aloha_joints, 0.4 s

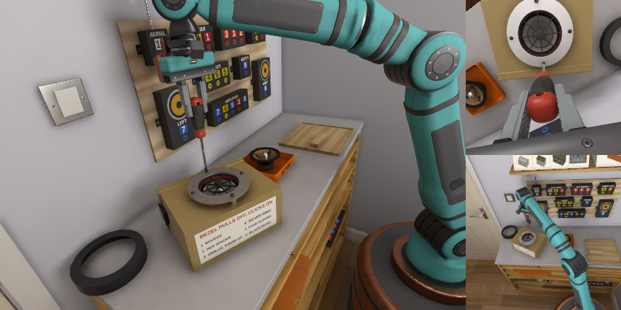R joints -29 17 59 0 103 55, 716 359 1138, 0 0 -100, 45 89 0, 30. Camera 377 824 1301, 43 -78 -46, -90 -43 -10
[-0.500, 0.302, 1.033, 0.005, 1.802, 0.967, 0.27]

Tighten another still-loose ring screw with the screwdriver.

[-0.502, 0.308, 1.030, 0.002, 1.804, 2.015, 0.19]
